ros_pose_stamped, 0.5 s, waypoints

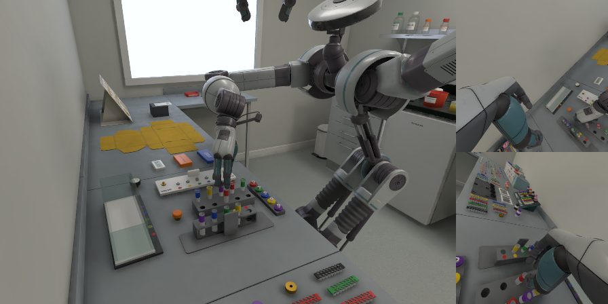R 589 266 113, 3 6 -100, 41 91 7, 20, tips 21 38 153, 34 78 154, 9 78 154. L 534 426 583, 0 0 -100, -100 0 0, 36, tips 21 -19 153, 22 -97 154, 8 -54 93. Base. Camera 704 1020 544, -15 -90 -40, -99 16 1
right_pose: {position: {x: 0.5888, y: 0.2655, z: 0.1127}, orientation: {x: 0.211, y: 0.977, z: 0.032, w: 0.007}}
right_gripper: {position: 0.0202}
right_thumb: {thumb_x: 0.0212, thumb_y: 0.0377, thumb_z: 0.1526}
right_index: {index_x: 0.0339, index_y: 0.0783, index_z: 0.1545}
right_middle: {middle_x: 0.0090, middle_y: 0.0782, middle_z: 0.1539}
left_pose: {position: {x: 0.5336, y: 0.4265, z: 0.5834}, orientation: {x: 0.707, y: -0.707, z: 0.000, w: 0.001}}
left_gripper: {position: 0.0365}
left_thumb: {thumb_x: 0.0214, thumb_y: -0.0188, thumb_z: 0.1532}
left_index: {index_x: 0.0217, index_y: -0.0968, index_z: 0.1544}
left_middle: {middle_x: 0.0083, middle_y: -0.0544, middle_z: 0.0929}
base: {forward: 0.0000, left: 0.0000, turn_left: 0.000}

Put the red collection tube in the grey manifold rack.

right_pose: {position: {x: 0.5849, y: 0.2616, z: 0.0764}, orientation: {x: 0.213, y: 0.977, z: 0.025, w: 0.005}}
right_thumb: {thumb_x: 0.0213, thumb_y: 0.0371, thumb_z: 0.1525}
right_index: {index_x: 0.0341, index_y: 0.0780, index_z: 0.1544}
right_middle: {middle_x: 0.0090, middle_y: 0.0782, middle_z: 0.1540}
left_pose: {position: {x: 0.5339, y: 0.4270, z: 0.5832}, orientation: {x: 0.707, y: -0.707, z: -0.001, w: 0.001}}
left_gripper: {position: 0.0366}
left_thumb: {thumb_x: 0.0212, thumb_y: -0.0188, thumb_z: 0.1531}
left_index: {index_x: 0.0217, index_y: -0.0971, index_z: 0.1544}
left_middle: {middle_x: 0.0083, middle_y: -0.0545, middle_z: 0.0922}
